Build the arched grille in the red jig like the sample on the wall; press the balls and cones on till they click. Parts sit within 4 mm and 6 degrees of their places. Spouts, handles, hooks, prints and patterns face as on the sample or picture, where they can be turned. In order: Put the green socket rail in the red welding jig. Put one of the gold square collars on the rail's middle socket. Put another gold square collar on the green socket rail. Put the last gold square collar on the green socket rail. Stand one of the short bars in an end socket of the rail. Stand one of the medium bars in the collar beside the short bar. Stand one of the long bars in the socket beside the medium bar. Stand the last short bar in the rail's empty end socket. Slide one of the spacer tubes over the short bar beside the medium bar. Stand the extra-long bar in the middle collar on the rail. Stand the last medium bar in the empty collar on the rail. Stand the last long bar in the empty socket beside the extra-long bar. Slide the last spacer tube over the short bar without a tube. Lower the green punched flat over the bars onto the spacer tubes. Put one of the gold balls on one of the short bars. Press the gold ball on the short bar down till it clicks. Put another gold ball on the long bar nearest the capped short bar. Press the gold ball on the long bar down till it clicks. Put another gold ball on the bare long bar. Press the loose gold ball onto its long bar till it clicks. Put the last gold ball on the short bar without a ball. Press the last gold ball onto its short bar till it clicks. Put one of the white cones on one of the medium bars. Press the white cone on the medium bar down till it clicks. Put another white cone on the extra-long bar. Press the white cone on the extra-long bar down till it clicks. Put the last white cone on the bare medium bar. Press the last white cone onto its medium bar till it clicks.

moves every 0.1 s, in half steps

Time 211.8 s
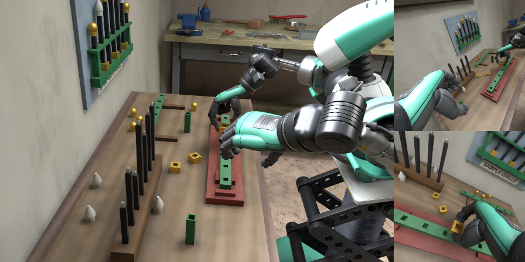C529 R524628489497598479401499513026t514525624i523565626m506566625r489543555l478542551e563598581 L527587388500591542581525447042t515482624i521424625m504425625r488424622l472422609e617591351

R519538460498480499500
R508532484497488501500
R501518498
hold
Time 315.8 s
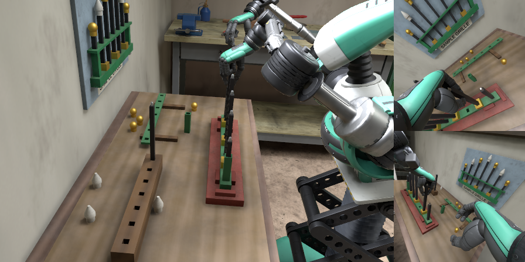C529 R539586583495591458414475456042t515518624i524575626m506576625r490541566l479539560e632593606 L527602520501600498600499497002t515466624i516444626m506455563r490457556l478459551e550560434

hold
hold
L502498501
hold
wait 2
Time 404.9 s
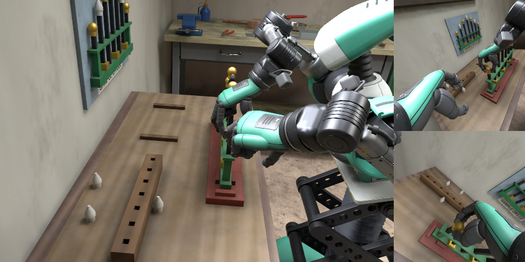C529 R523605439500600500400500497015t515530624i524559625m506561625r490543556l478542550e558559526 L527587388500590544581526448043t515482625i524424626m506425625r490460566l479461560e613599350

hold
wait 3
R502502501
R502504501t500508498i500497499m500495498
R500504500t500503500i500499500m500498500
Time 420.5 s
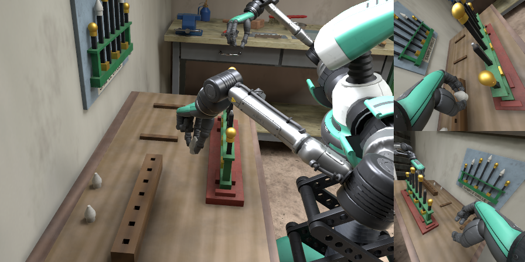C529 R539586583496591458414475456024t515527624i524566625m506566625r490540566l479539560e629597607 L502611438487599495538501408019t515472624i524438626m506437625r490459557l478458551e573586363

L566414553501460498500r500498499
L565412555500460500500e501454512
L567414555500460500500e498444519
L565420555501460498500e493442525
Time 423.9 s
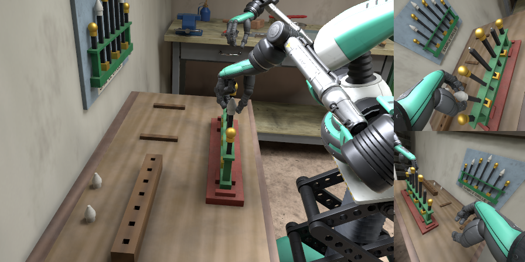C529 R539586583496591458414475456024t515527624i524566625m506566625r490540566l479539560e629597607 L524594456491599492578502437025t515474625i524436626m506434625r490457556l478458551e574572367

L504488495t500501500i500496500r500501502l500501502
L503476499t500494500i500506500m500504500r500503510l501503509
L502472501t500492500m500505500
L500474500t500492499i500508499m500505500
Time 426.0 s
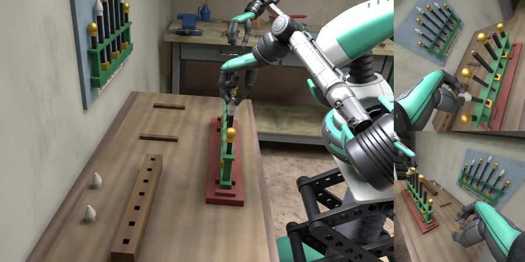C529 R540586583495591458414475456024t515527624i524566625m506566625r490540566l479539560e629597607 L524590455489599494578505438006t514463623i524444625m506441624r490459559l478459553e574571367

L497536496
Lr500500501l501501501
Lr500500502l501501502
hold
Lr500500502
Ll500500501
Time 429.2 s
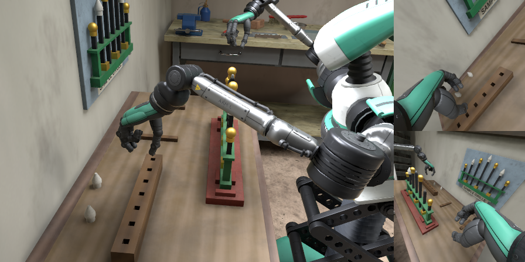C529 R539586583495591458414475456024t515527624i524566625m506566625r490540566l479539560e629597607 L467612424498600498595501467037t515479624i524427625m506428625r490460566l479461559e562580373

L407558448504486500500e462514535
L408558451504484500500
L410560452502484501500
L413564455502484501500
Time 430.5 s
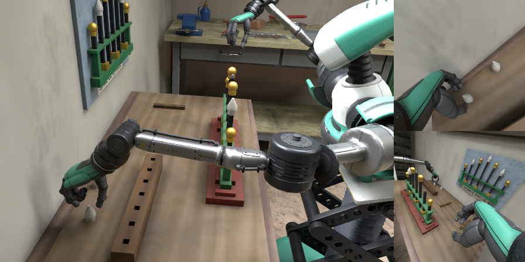C529 R539586583495591458414475456024t515527624i524566625m506566625r490540566l479539560e629597607 L440639409499600501599501485037t515479624i524427625m506427625r490460566l479461559e547592391

L502512501
L502524501
L500536500
L500536500t500498500i500502500m500502500e497508501
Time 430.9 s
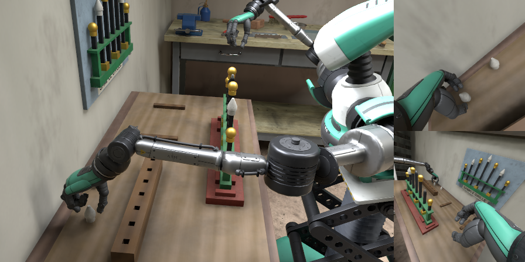C529 R539586583495591458414475456024t515527624i524566625m506566625r490540566l479539560e629597607 L440644409499600501599501485037t515479624i524427625m506428625r490460566l479461559e547594391

L500530500t500495500i500504500m500504500
L500520500
L500512500t500496500i500504500m500504500
Lt500497500i500504500m500504500
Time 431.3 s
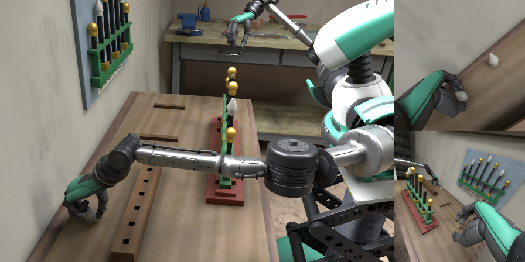C529 R539586583495591458414475456024t515527624i524566625m506566625r490540566l479539560e629597607 L440648409499600501599501485027t515474624i524432625m506432625r490460566l479461559e547595391

Lt500497500i500504500m500504500
Lt500497500i500504500m500504500
Lt500496500i500504500m500504500
Lt500501500i500504500m500504500
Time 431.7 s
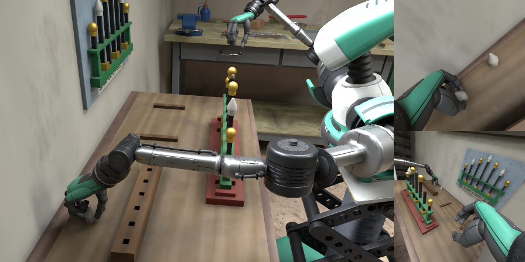C529 R539586583495591458414475456024t515527624i524566625m506566625r490540566l479539560e629597607 L440648409499600501599501485021t515472625i524436625m506436625r490460566l479461559e547596391

Lt500498500i499500500m501500500
Lt501493498i499501499m500501499r500500499l500500499
Lt501488497i499502499m500502499r500500497l500500497
Lt501488497i499504499m500504498
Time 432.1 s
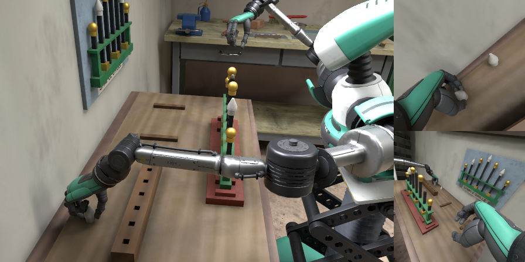C529 R539586583496591458414475456024t515527624i524566625m506566625r490540566l479539560e629597607 L440648409499600501599501485020t515471624i524435625m506436625r490460564l479461558e547596391

L502496501i499506499m500505498r500500497
L502480501t501491498r500500497l501499498
L506460505l501499498
L522434519t501492498r500500497l501499498
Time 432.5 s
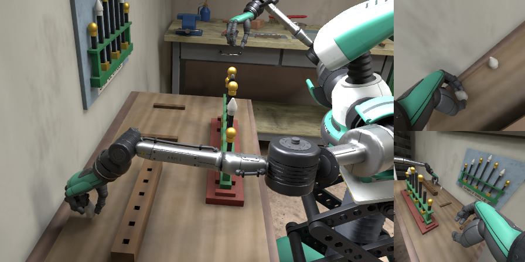C529 R539586583496591458414475456024t515527624i524566625m506566625r490540566l479539560e629597607 L440643410499600501599501485020t515471624i523436625m506436625r491460561l479460555e547594390

L540418536i500505499r499500497l500500498
L558416551l500500498
L569426561r500499497l500500498e533454462
L573434567e529456471
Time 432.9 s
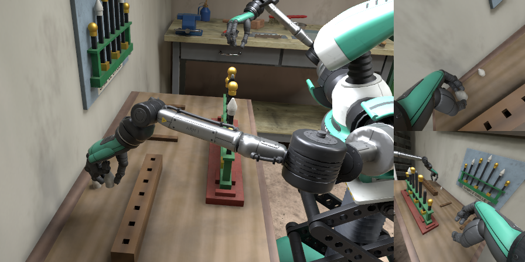C529 R539586583496591458414475456024t515527624i524566625m506566625r490540566l479539560e629597607 L453627421499600501599501485020t515471624i524436626m506436625r490459558l479460552e553586382

L574436568r500499498l500499498
L574434568
L574436568
L574436569r499498499l500499500
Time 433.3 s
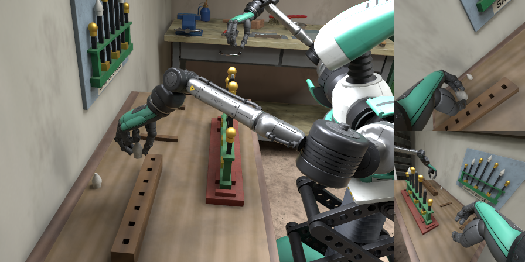C529 R539586583496591458414475456024t515527624i524566625m506566625r490540566l479539560e629597607 L468614434499600501599501485019t515471624i524436626m506436625r490459556l478459551e558579378

L574436569e512464503
L574436568e510464507
L576436569e508462512
L574438568e502464519
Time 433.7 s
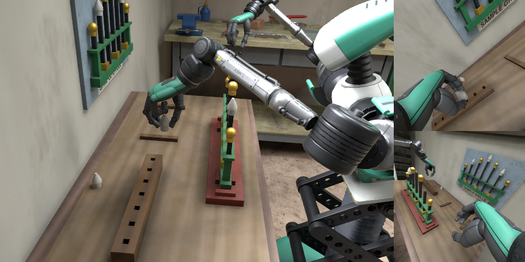C529 R539586583496591458414475456024t515527624i524566625m506566625r490540566l479539560e629598607 L483602448499600501599501485019t515471624i524436626m506436625r490457556l478458551e561572379

L574434569e502460523
L574436569e501460527
L574436569e501458531
L576438569e502458534
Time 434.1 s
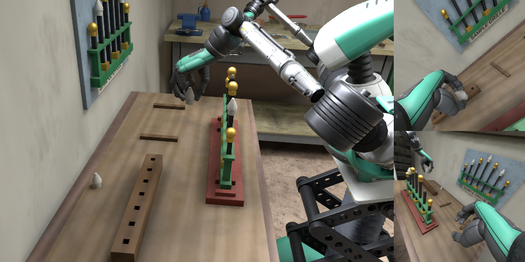C529 R539586583495591458414475456024t515527624i524566625m506566625r490540566l479539560e629597607 L498589462499600502599501485019t515471624i524436626m506436625r490457556l478458551e562564383

L576440569e504456539
L575440570
L575442570501500498500
L576448569
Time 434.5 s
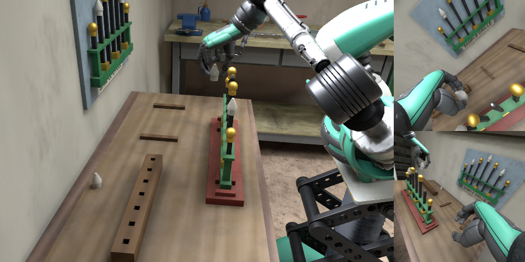C529 R539586583496591458414475456024t515527624i524566625m506566625r490540566l479539560e628598607 L514577476500600502599500485019t515471624i524436626m506436625r490457556l478458551e562555392

L573458565
L561476555e508468539
L545496541e507478528
L525514523
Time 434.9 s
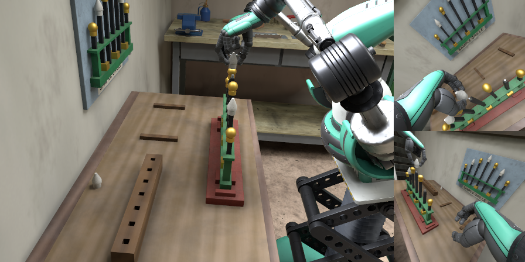C529 R539586583495591458414475456024t515527624i524566625m506566625r490540566l479539560e628598607 L526573486500600501599500485019t515471624i524436626m506436625r490457556l478458551e564548400

L509522509
L500518500
hold
hold
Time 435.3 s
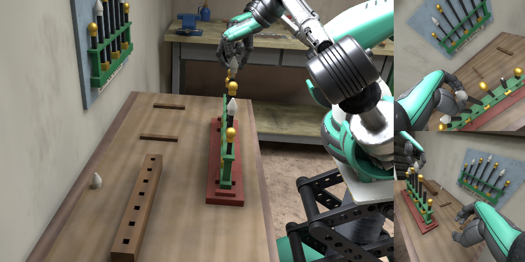C529 R539586583496591458414475456024t515527624i524566625m506566625r490540566l479539560e628598607 L526576486501600502599500485019t515471624i524436626m506436625r490457556l478458551e563549400

L500500500
L500500500
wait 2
L501502498
L499504497502500501500
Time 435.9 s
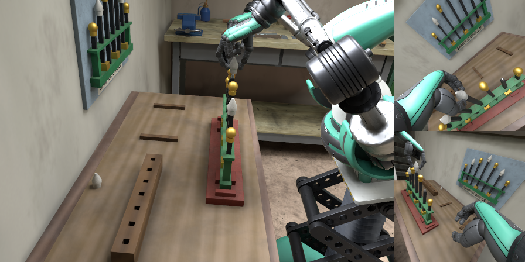C529 R539586583495591458414475456024t515527624i524566625m506566625r490540566l479539560e628598607 L526577486501600502599500485019t515471624i524436626m506436625r490457556l478458551e563549400

L499508497
L499510497
L500510500
L500508500
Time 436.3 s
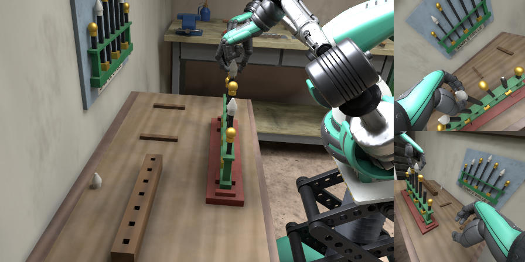C529 R539586583496591458414475456024t515527624i524566625m506566625r490540566l479539560e628598607 L526579486500600502599500485019t515471624i524436626m506436625r490457556l478458551e563550399

hold
hold
Lt501492498i499505498m500504499
hold
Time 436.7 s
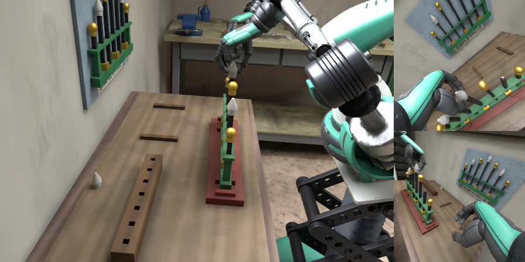C529 R539586583495591458414475456024t515527624i524566625m506566625r490540566l479539560e628598607 L526579486500600502599500485019t515471624i524436626m506436625r490457556l478458551e563550398

hold
L502502501
L504504502t501494499i499503499m500503499
L502504501t500498500i500501500m500501500
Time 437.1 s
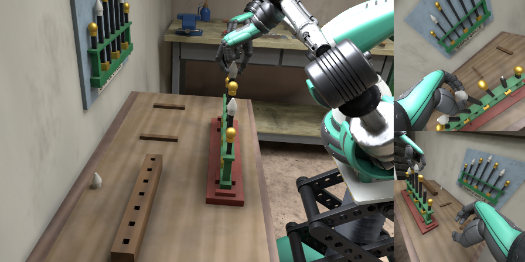C529 R539586583495591458414475456024t515527624i524566625m506566625r490540566l479539560e628598607 L526580486500600502599500485020t515471624i524436625m507436625r490457556l478458551e563551398

L500502500t500501500i500499500m500499500
Lt500501500i500499500m500498500
Lt500502500i500498500m500498500
L503500499t500502500i500497500m500497500
L504498500i500498500m500498500
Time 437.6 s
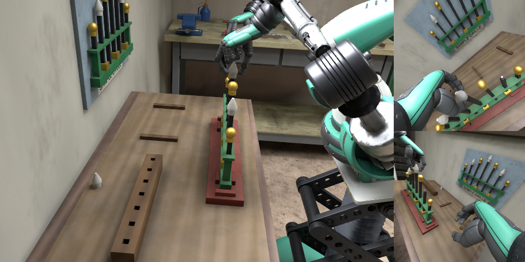C529 R539586583496591458414475456024t515527624i524566625m506566625r490540566l479539560e628598607 L526580486501600502599500485025t515474624i524434625m507434625r490457556l478458551e563551398

L504488500i500498500m500498500r500501502l500501501
L503478499t500496500i499503500m500503500r501503510l501503509
L500472500t500494500i499505500m500505500
L500474500r500501507
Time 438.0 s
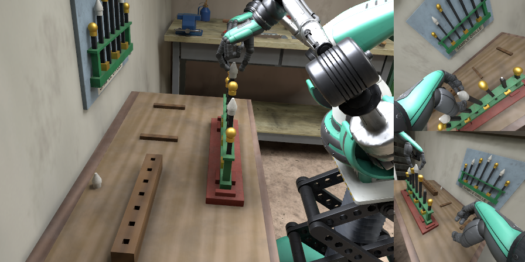C529 R539586583495591458414475456024t515527624i524566625m506566625r490540566l479539560e628598607 L526577486501600502599500485021t515471624i524435625m507435625r490460564l479461558e563550399

L500482500t500495500i500505500m500505500
Lt500496500i500505500m500505500
Lt500498500i500502500m500502500
Lt500495499i500502499m500502499r500500499l500500499
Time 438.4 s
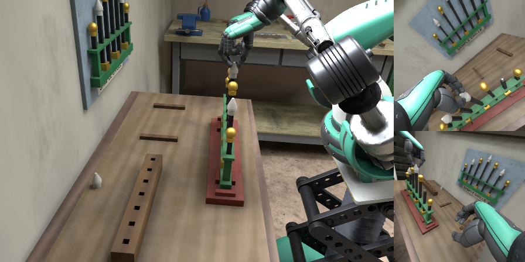C529 R539586583495591458414475456024t515527624i524566625m506566625r490540566l479539560e628598607 L526575486500600502599500485011t515466624i523441625m507441625r490460566l479461560e563549400

Lt501491497i500504498m499504498r500500497l500500497
Lt501491497i500504499m499505498l501500497
Lt500502500i500498501m500500501r500500501l500500501
Lt500499500i500499500m500502499r500500502l500500501
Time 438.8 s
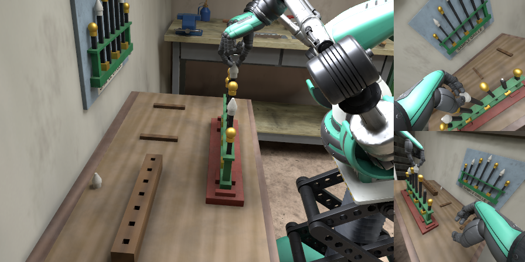C529 R539586583495591458414475456024t515527624i524566625m506566625r490540566l479539560e628598607 L526575486500600502599500485006t515463623i524442625m506441625r490460564l479461558e563549400

Lt500494498i499502499m500504498r500499499l500499499
Lt500494499i500502500m500502499r500500497
L500504500t500496499i500501500r500500497l501500497
L500512500t500496499m500503499r500499497l500500498e504498495
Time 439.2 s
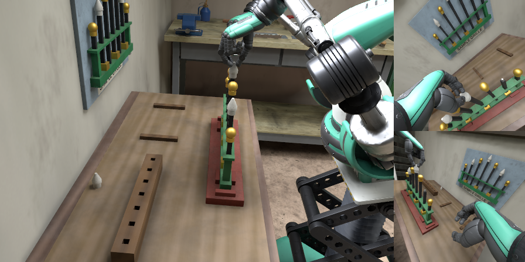C529 R539586583495591458414475456024t515527624i524566625m506566625r490540566l479539560e628598607 L526575486500600503599500485006t516462624i524442625m506441625r490460562l479460557e563549400

L501524498i500502499
L501532498t500495499
L499540497498500499500
L496540498i499501500
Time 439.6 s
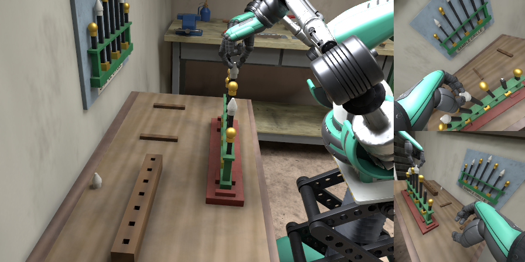C529 R540586583495591458414475456024t515527624i524566625m506566625r490540566l479539560e629597607 L527576486498600504599502485006t516463623i524442624m506441625r490459560l478460555e564549398

Lr500500501
hold
hold
Ll501500501
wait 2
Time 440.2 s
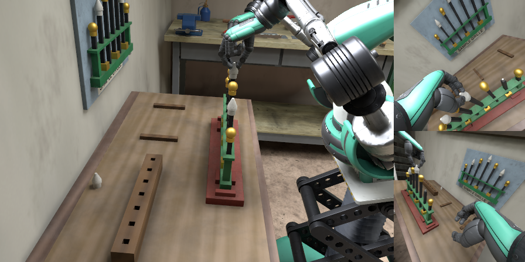C529 R540586583495591458414475456024t515527624i524566625m506566625r490540566l479539560e629598607 L526576486498600504599503485006t516462623i524441625m506440625r490459561l479460556e564549398

L497516501t500498500i500501500m500502500
L497496501t501500500i500501500m500501500l500500499
L497480501t500501500i500499500m500499500
L496466498t500502500i500498500m500498500
